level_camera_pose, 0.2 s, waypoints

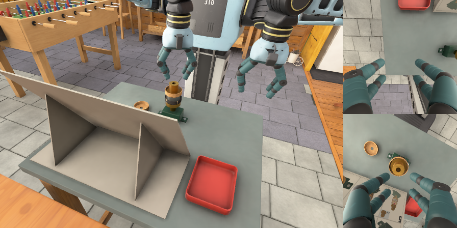R 23 266 532, 0 100 0, 100 0 5, 37, tips 19 -27 131, 19 27 131, -19 27 131, -19 -27 131. L 244 269 460, 0 100 1, -93 0 36, 57, tips 19 37 131, 19 -37 131, -19 -37 131, -19 36 131. Base. Camera 458, 2 63 78, 100 -3 0
R506566383500600500600500505037t500500500i500500500m500500500r500500500 L561567365500600501407500536057t500500500i500500500m500500500r500500500 B500500500

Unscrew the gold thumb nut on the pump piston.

R504574383500600501600500491037 L561567365500600500407500536057
